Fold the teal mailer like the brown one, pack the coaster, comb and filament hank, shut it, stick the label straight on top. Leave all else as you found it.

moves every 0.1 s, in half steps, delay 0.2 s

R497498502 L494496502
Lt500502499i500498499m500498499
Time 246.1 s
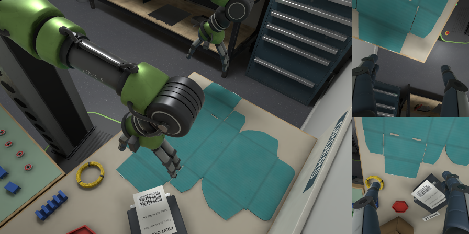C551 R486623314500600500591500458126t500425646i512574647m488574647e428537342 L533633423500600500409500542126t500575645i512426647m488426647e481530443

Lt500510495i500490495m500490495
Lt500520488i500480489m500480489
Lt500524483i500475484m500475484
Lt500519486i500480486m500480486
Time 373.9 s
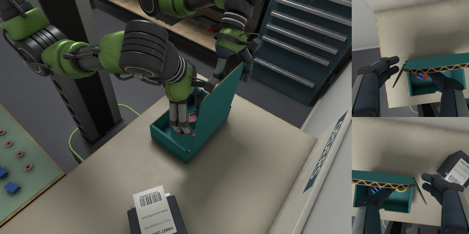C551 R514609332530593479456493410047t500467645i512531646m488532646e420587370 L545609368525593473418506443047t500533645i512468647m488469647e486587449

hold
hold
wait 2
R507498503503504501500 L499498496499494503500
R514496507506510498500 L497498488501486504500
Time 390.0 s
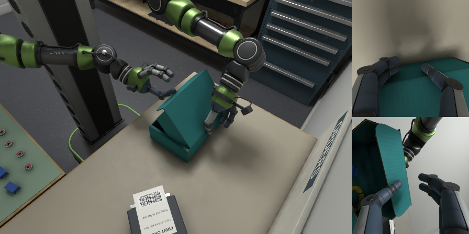C551 R499615370585472456476404514033t500475645i512525646m488525646e365591387 L536643353497599484423488437047t500533645i512468647m488468647e494580436

Rt500495501
hold
R502500499504502507500t500495501
R503500498511502521500t500495502
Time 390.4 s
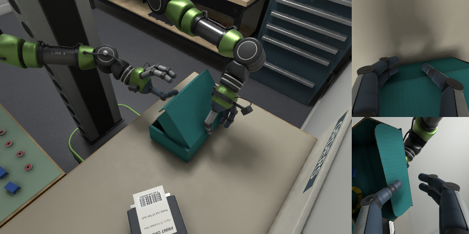C551 R500614369585472456476404513034t500474645i512525646m488525646e365591388 L536643353497599484423488437047t500533645i512468647m488468647e494580436

R505500497519502533500 Lt500502500
R507502496522500541500
R508504497524500544500
R509504496525498546500t500494501
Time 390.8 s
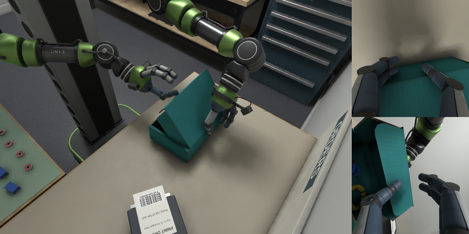C551 R500615368587484453486401508034t500474646i512525646m488525646e365591388 L536643353497599484423488437048t500533645i512468647m488468647e494580436

R511504498525498546500
R511502498525498546500t500494501
R511502498525498546500
R511502498526498547500
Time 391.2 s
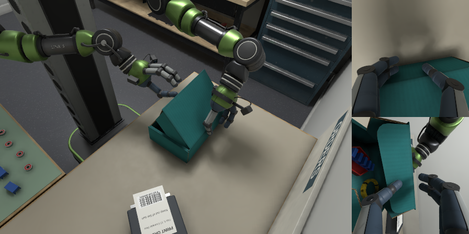C551 R502616367587512453510401494035t500473646i512525646m488525646e370592389 L536643353497599484423488437048t500534645i512468647m488468647e494580436

R511504498526498547500 Lt500500501
R509506499525498546500
R507510500525500546500t500498500
R507512500525500546500t500499500
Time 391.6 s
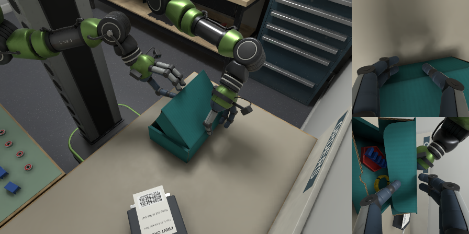C551 R503617367581540457535408481038t500470646i512525646m488525646e381594390 L536643353497599484423488437048t500534646i512468647m488468647e494580437

R507514500525500546500t500501500
R509516499526498543500t500504499i500498500m500499500 Lt500500499
R507524500527498537500t500508498i500496499m500496499
R506534501526498528500t500511497i500494499m500494499
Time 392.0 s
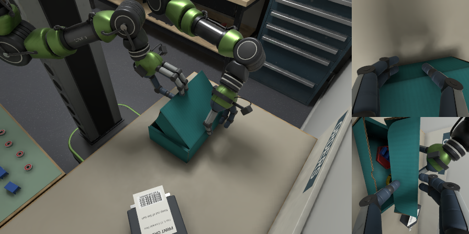C551 R504620366568564463556423469038t500470646i512525646m488525646e395594389 L536643353497599484423488437048t500533646i512468647m488468647e494580437

R502544503520500520500t500507498i500495499m500496499
R497548507513500516500t500504499i500496499m500498500
R496542508508498512500i500498500m500499500
Rt500502500i500499500m500500501
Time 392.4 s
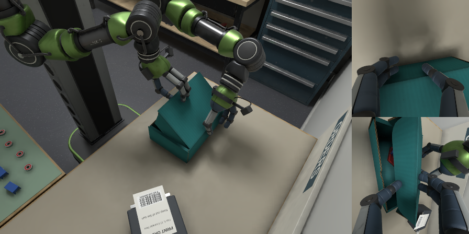C551 R505625366557577473567437461032t500474645i512524646m488522646e402593388 L536643353497599484423488437048t500533645i512468647m488468647e494580437

R498514504
Ri500500501
hold
Rt500503499
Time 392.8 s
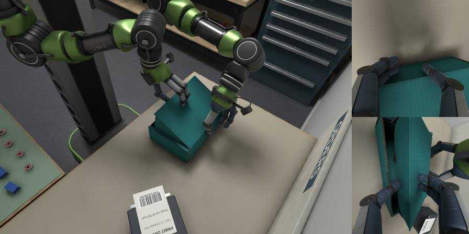C551 R504630367554580475569440460034t500472645i512523646m488523646e403593388 L536643353497599484423488437048t500533645i512468647m488468647e494580437

R499502503t500490500m500499500 Lt500500501
Rt500472501m500499500
Rt500471500m500501500
Rt500471497i500500499m500501500
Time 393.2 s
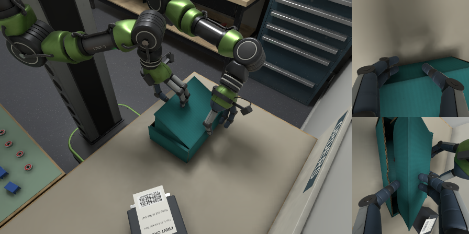C551 R504630367554580475569440460044t500462646i512524647m488523647e403593388 L536643353497599484423488437048t500533646i512468647m488468647e494580437

Rt500471494
Rt500471494
Rt500473493i500501500
Rt500477495
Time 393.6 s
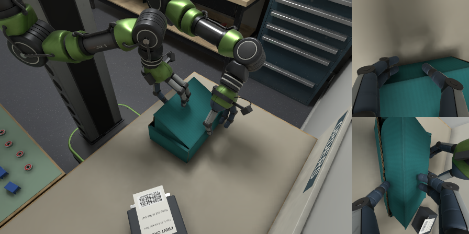C551 R505628367554580475569440460063t500444645i512523646m488524647e404593388 L536643353497599484423488437048t500533646i512468647m488468647e494580437

Rt500492499
Rt500506504
Rt500510505 Lt500500499
Rt500510504
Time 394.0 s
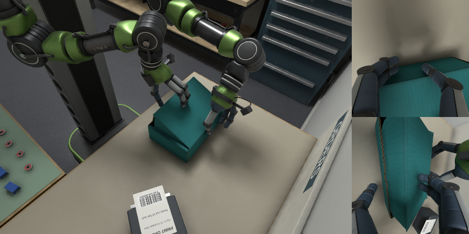C551 R504630367554580475570441460083t500423642i512524646m488524647e403593388 L536644353497599484423488437048t500533646i512468647m488468647e494580437

hold
hold
R497514502
R497530502
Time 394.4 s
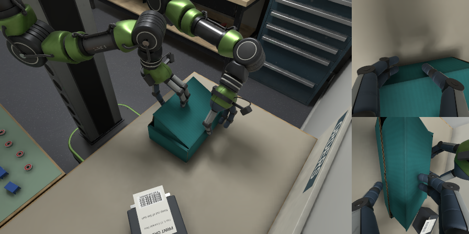C551 R504630367554580475570441460074t500433646i512524646m488524647e403593388 L536644353497599484423488437048t500533645i512468647m488468647e494580437

R497544502
R497548502m500499500
R497550502i500499500
R497546502 Lt500500501
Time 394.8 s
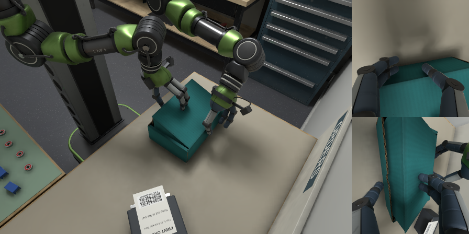C551 R504636367554580475570440460074t500433646i512525646m488524647e402593388 L536644353497599484423488437048t500533645i512468647m488468647e494580437

R497534502
R498520501
hold
R498506501
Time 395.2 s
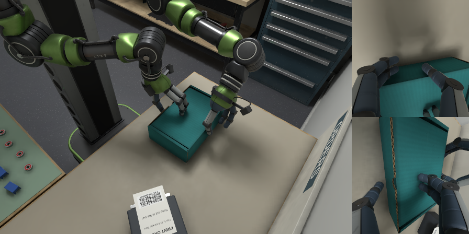C551 R504641367554580475569440460074t500433646i512524646m488525646e401593388 L536644353497599484423488437048t500533646i512468647m488468647e494580437

hold
hold
R498484501t500508500i500501501m500500501 L503476498t500491500i500509500m500509500
R495464503t500512500m500500501 L507450496t500487500i500512500m500513500
R491434504500502500500t500511500m500500499 L512426497498498501500t500491500i500508500m500508500
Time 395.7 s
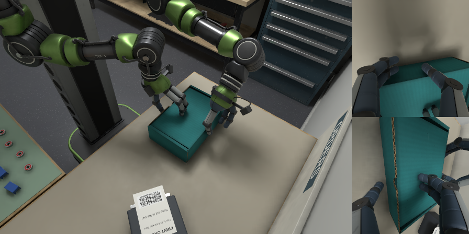C551 R504641368555580474569440460074t500433646i512524646m488526646e400593388 L536644353497599484423488437047t500533646i512468647m488468647e494580437

R481418500498506497500t500511500m500500499 L514416510495496503500t500492497i500506498m500507498
R471426481492516491500t500511500 L513424542489490509500t500497500i500503500m500503500
R462446456485526488500t500511500 L514440577481484515500t500492498i500506499m500506499
R458468436480534484500t500511500 L512454602476480518500t500486495i500510497m500511497
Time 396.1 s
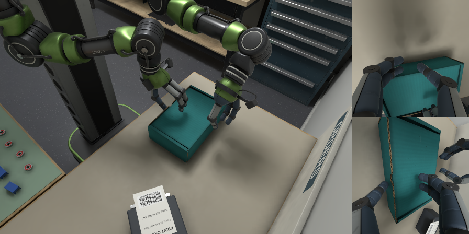C551 R502632367555579473568439459061t500447646i512525647m488526646e399594388 L538633353496598483424486436024t500521645i512479646m488479646e494580438

R458484425478538481500t500511500 L505466614472478523500t500501500i500501500m500501500
R457492420477538479500t500512500 L482478612474482526500t500505502i500498501m500497501
R457496416474538479500t500512500 L458490604475486531500
R456496414474538479500t500512500 L442498586479492530500m500497501
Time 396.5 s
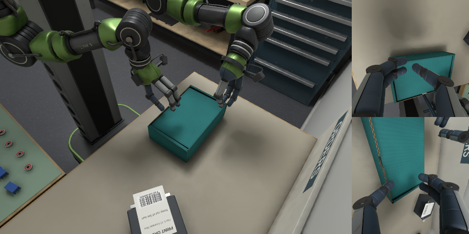C551 R496626357555571456555430455048t500460646i512525647m488526646e391594390 L540625368489595470433470432011t500514643i512485645m488485645e489587452

R456498411474540479500t500503499i500496499m500498500 L438504569484494527500
R457502409474540479500t500510497i500489497m500489498 L454504542490498518500
R457510406474540481500t500503499i500498499m500499500
R462522398475538483500t500512497i500494498m500494498
